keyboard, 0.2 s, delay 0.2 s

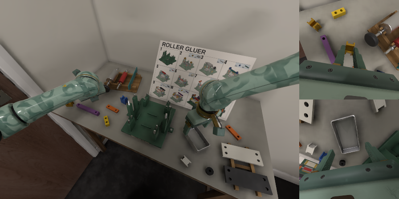R 193 473 255, 0 100 0, -93 0 -37, 86. L -285 464 434, -31 81 50, 85 1 52, 22. Base. Head 0 49. Camera 537, 0 75 66, 100 0 0

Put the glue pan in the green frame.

L> d42 r28 s18 k1 e13 l1 x22
